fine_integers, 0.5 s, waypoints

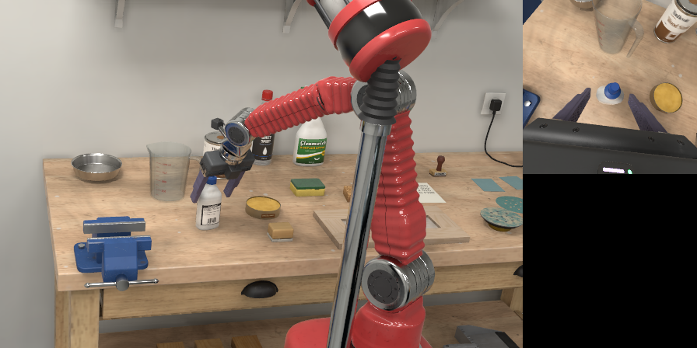R 543 290 102, 47 12 -87, 26 -97 1, 90. Camera -1316 816 999, 87 -31 -39, -29 -95 11
54290,29049,10197,-29623,-3937,-7668,9000

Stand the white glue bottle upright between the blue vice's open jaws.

54613,29151,9576,-29591,-3926,-7723,9000
